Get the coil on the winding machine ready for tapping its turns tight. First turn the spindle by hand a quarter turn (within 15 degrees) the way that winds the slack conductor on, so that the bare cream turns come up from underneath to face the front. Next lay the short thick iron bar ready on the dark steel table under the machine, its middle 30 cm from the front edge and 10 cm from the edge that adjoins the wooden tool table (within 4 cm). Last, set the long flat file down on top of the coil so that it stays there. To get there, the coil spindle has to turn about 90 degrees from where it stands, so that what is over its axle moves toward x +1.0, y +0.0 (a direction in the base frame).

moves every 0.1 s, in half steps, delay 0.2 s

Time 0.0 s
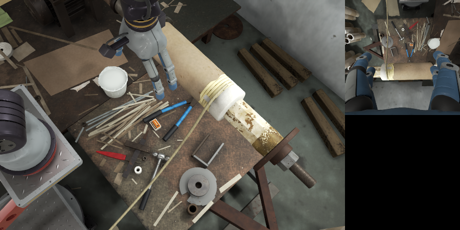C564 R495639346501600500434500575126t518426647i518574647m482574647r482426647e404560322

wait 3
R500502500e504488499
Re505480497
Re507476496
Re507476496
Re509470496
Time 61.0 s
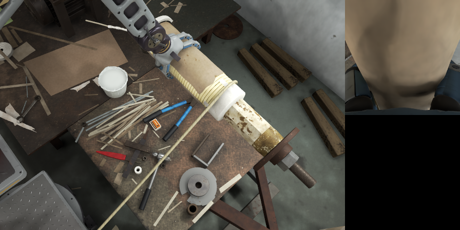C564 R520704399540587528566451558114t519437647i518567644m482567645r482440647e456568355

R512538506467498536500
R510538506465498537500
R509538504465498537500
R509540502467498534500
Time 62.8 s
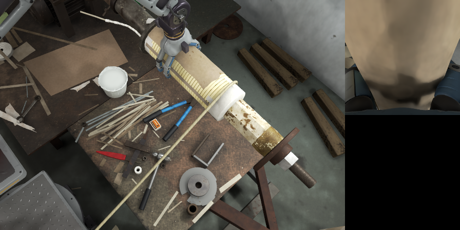C564 R519705398515599507574484565114t519437647i518566644m482566645r482439647e458572357

R504498501495498503500t500502501i500500501r500502501
Rt500502501i500499501m500499501r500502501
R503498503497500503500t500502501i500498501m500498501
Rt500499501i500501501m500501501r500500501
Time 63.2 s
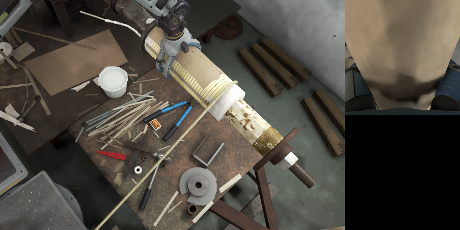C564 R519704398516598508574483565121t519433646i518569644m482569644r482435646e457571357

Rt500495501i500506501m500505501r500494501
Rt500494500i500508501m500508501r500489500
Rt499490497i500509499m500509499r500486497
Rt499491495i500505499m500506498r500489496
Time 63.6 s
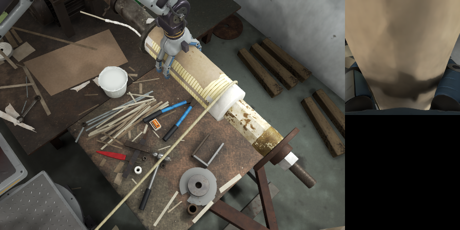C564 R519704398515599507574484565126t519429646i518573644m482573645r482432646e457572357

R502504502t499493496i500502500m500502499
Rt500498498i500499501
Rt500501500m500499500r500501500
Rt500503501i500496502m500497501r500503501
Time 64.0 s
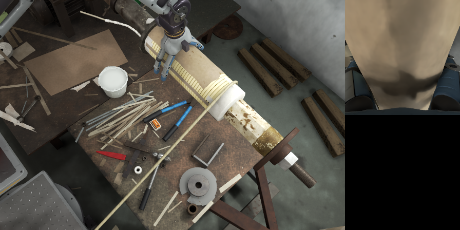C564 R519704398515599506574484565126t518417641i518584642m482582643r482416642e457572357

R500500500m500498500
R498478498500498502500t501500500i500497501m500500499r500501500
R493452497503498503500m500501499r500501500
R488422494i500499499
R484402491503500503500t500501501
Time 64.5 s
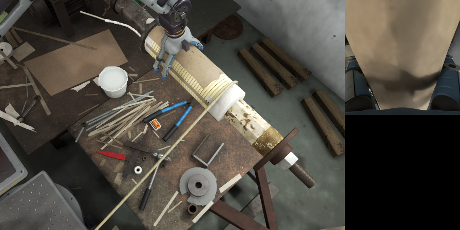C564 R519702398514599507574485566126t518418641i518581644m482580643r482418643e457571357

R473396481i500501499
R460406468500496502500
R442434450498494500500
R428462434496492501500t500502501i500499501m500499501r500503501
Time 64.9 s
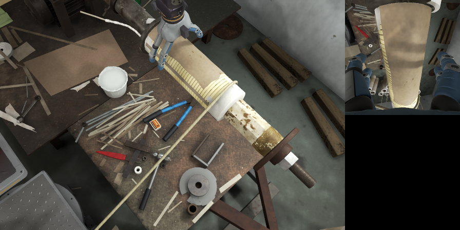C564 R515683396512599509574485565126t519418642i518580643m482581643r482419643e449557350

R420490426497490503500t500505503i500495503m500495503r500506503
R419508424497490503500t500508504i500491504m500492504r500509504
R424530427497490503500t500510503i500489503m500489503r500510503
R428550434495488503500t500509502i500488502m500488502r500510502
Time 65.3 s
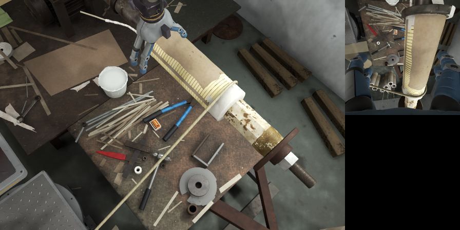C564 R500673383512599508570486570126t519420643i518580644m482580643r482421644e438543341

R440572444495488503500i500490501m500490501r500510501
R451588454497490503500t500503500i500490500m500491500r500510500
R466600467497490503500t500504500i500490500m500491500r500510500
R477606479497488503500t500506500i500490500m500490500r500510500
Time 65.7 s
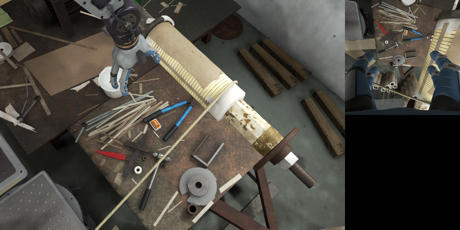C564 R485683369510599506564489576118t519432647i518566647m482566647r482434647e437541338

R488612490497488503500t500509500i500490500m500489500r500511500
R495612497497490503500t500510500i500489500m500489500r500511500
R498614500497490503500t500509500i500489500m500489500r500511500
R500612500498488502500t500509500i500489500m500489500r500511500
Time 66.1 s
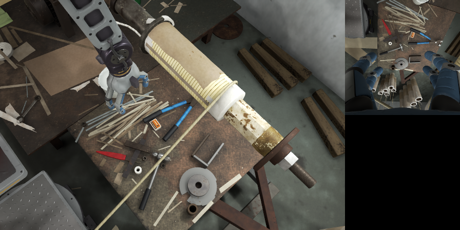C564 R480706364507600504558492581099t519439647i518554647m482554647r482446647e449553345

R500614500498488502500t500509500i500489500m500489500r500511500
R500612502498488502500t500509500i500490500m500490500r500510500
R500614502498490502500t500509500i500495500m500495500r500505500
R500612502498490502500t500509500i500497500m500496500r500503500
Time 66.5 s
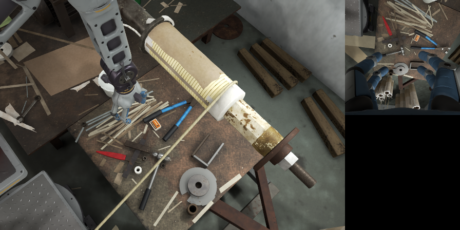C564 R479730364505600503551495586074t519451647i518540647m482541647r482460647e462574353

R500612500498488502500t500509500
R500612500498488502500t500505500
R500614500498490502500t500501499i500497499m500497499r500503499
R500614502498490502500t500502500i500499500m500500499r500501500
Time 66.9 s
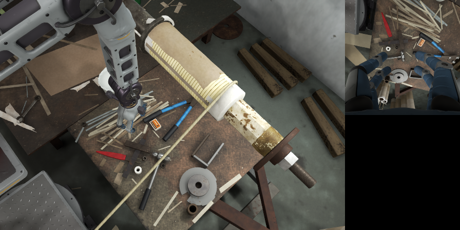C564 R479754364502600502544498590057t519462647i518535647m482535647r482465647e470597359

R500612502498492500500
R502612500498494500500m500501500r500499500
R502610500
R500604500
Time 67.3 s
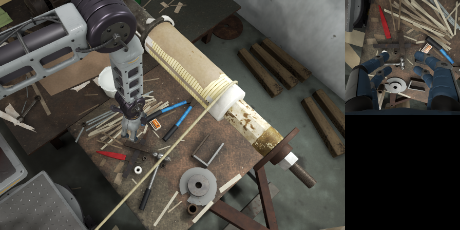C564 R479779364500600500538500593052t519465647i518534647m482534646r482466647e473621361

R500582500
R500556500
R500528500
hold
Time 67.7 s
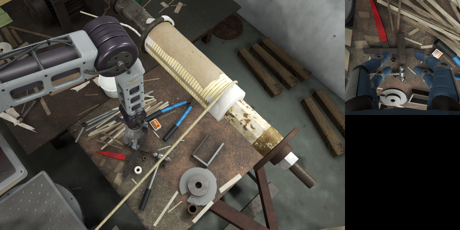C564 R479800364499600500536501593052t519466647i518534647m482534646r482466647e472643360

hold
hold
R504518499500498500500t500502500i500498500m500499501r500502500
R505540497498496502500t500505500i500494500m500495501r500505500
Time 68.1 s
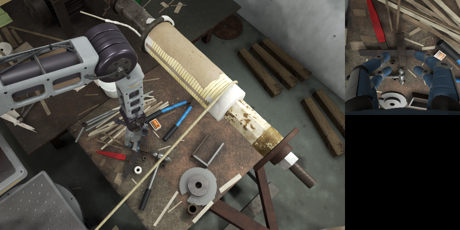C564 R479804364500600500536500593052t519466647i518534647m482534646r482466647e472646360

R505562495497492505500t500506500m500495500
R505572497497490505500t500501500i500498500m500498500r500501500
R503568497499492504500t500506498i500492498m500492498r500508498
R502554500498496502500t500501500i500499500m500498500r500502500
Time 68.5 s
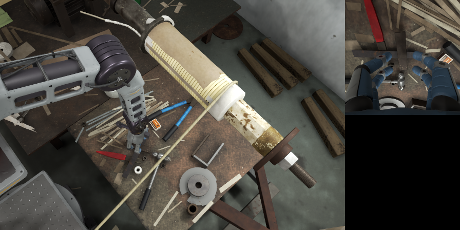C564 R480813363498600498532502595042t519471647i518529647m482530647r482470647e470654358

R502538500
R500526500
R500514500i500501500
hold
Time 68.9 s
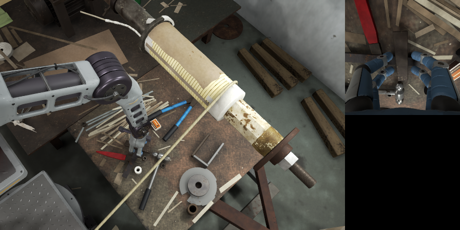C564 R481824363496600497530504595039t519472647i518527647m482527647r482472646e467667356

Rt500504500i500496500m500497501r500504500
Rt500506500i500495500m500496501r500505500
Rt500506500i500495500r500505500
Rt500503500i500495500m500495500r500505500
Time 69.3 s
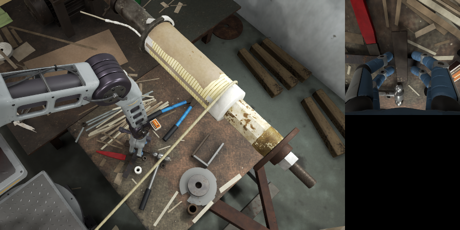C564 R481824363496600498530503595036t519474647i518526647m482526646r482474647e466669355

Rt500500499i500495500r500505500
Ri500495500m500495500r500505500
Rt500499500i500494500m500495500r500500499
Ri500500499
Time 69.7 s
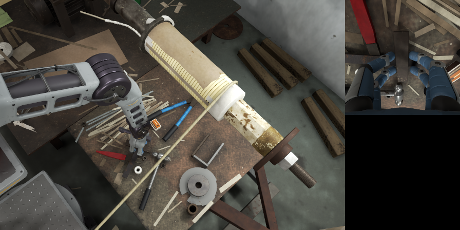C564 R481824363497600498530503595027t519477647i518520647m482524646r482479647e466669355

Ri500500499m500496500
Rm500496500
Rr500499501
Rm500496500
Rm500499500
Rt500509497i500488496m500489496r500512496
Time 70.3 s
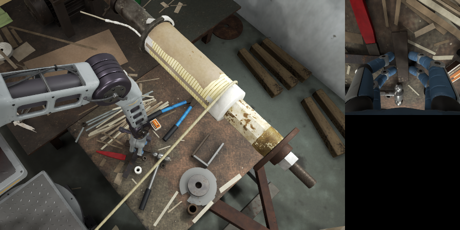C564 R481824363497600498530503595027t519476647i518520646m482521646r482477647e466669355

Rt500518493i500477490m500477490r500524490
Rt500523490i500469484m500469485r500531485
R498494498m500470486r500529486
R500482498r500528487
R502462500i500470485m500471487
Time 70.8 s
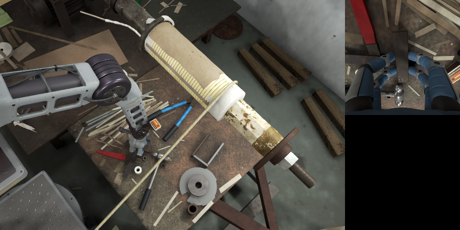C564 R481825363496600498530503595022t519480646i518518645m482519645r482481645e466669355

R502442502
R500434502
R500444500
R500464500
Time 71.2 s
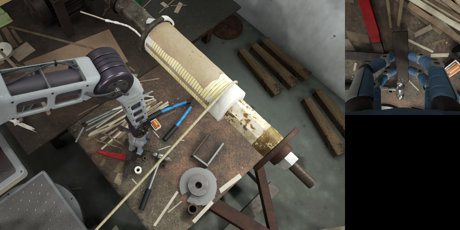C564 R481818363496600497530504595022t519480646i518517645m482519645r482481645e469662357

R500484500
hold
R500498500
hold
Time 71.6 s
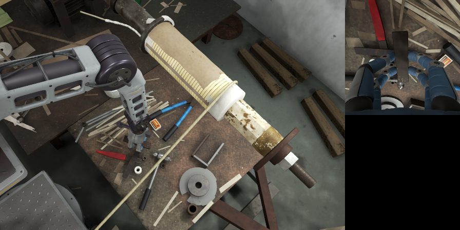C564 R480810363496600497530504595022t519480646i518517645m482519645r482481645e471653358

R491492506
R475484516
R454476531500502500500
R436472543500508498500
R420474553500514498500
